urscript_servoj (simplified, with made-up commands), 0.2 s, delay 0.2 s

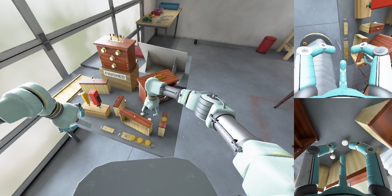R joints 64 13 -78 67 96 -102 -79, 565 -65 870, 1 0 -100, -95 30 -1, 37, tips 0 -26 147, 22 13 146, -23 13 147. L joints 57 64 -55 137 106 -109 -76, 404 263 1048, 28 -14 -95, 96 7 27, 43, tips 0 30 133, 25 -15 132, -26 -15 133. Torso joints 475. Base. Head -4 47. Camera 105 -2 1510, 68 -5 -73, -7 -100 0
right: servoj([1.1161, 0.2237, -1.3641, 1.1615, 1.6713, -1.7744, -1.3767])
right: rq_move(189)
right: set_thumb([0.000, -0.026, 0.147])
right: set_index([0.022, 0.013, 0.146])
right: set_middle([-0.023, 0.013, 0.147])
left: servoj([0.9959, 1.1130, -0.9663, 2.3846, 1.8549, -1.8939, -1.3250])
left: rq_move(177)
left: set_thumb([0.000, 0.030, 0.133])
left: set_index([0.025, -0.015, 0.132])
left: set_middle([-0.026, -0.015, 0.133])
set_torso([0.475])
set_base([0.000, 0.000, 0.0000])
set_head([-0.0696, 0.8203])

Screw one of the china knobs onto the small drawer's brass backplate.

right: servoj([1.0609, 0.1786, -1.3722, 1.0942, 1.5960, -1.7083, -1.4998])
right: set_thumb([0.000, -0.027, 0.147])
right: set_index([0.023, 0.013, 0.147])
left: servoj([0.9748, 1.1332, -0.9383, 2.3886, 1.8554, -1.8852, -1.3481])
left: rq_move(178)
left: set_index([0.025, -0.015, 0.133])
set_base([0.000, 0.000, 0.0001])
set_head([-0.0710, 0.8203])
